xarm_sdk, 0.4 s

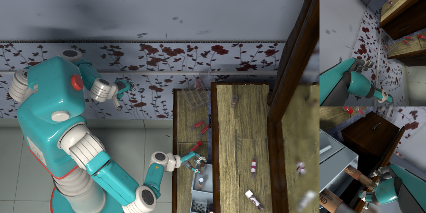R 334 -355 730, 28 -86 -43, 95 31 0, 22, tips 10 9 82, 10 53 83, 4 29 49, -7 27 43, -14 26 39. L 300 -14 836, 0 0 -100, -100 0 0, 63, tips 10 8 81, 14 -69 82, 3 -70 83, -8 -70 80, -19 -69 68. Camera -99 -689 2423, 26 32 -91, 72 -69 -4
right.set_servo_cartesian([334.2, -355.2, 730.4, 179.5, 64.8, 107.5])
right.set_gripper_position(291)
right.move_thumb(9.9, 9.2, 82.3)
right.move_index(10.0, 53.0, 83.2)
right.move_middle(4.4, 28.6, 48.8)
right.move_ring(-6.8, 26.6, 42.8)
right.move_little(-14.3, 25.9, 38.6)
left.set_servo_cartesian([299.6, -13.6, 836.4, 179.9, 0.1, -89.9])
left.set_gripper_position(850)
left.move_thumb(9.9, 7.6, 81.3)
left.move_index(13.9, -69.4, 82.1)
left.move_middle(2.7, -69.8, 82.7)
left.move_ring(-8.3, -70.2, 80.2)
left.move_little(-18.6, -68.7, 67.6)

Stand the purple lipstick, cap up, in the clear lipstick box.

right.set_servo_cartesian([333.6, -346.0, 759.1, 179.5, 64.8, 107.5])
right.set_gripper_position(290)
right.move_thumb(9.7, 8.8, 82.3)
right.move_index(10.0, 53.5, 83.1)
right.move_middle(4.4, 28.6, 48.9)
right.move_ring(-6.9, 26.8, 42.6)
right.move_little(-14.4, 26.1, 38.3)
left.set_servo_cartesian([299.5, -13.7, 836.5, 179.9, 0.1, -89.9])
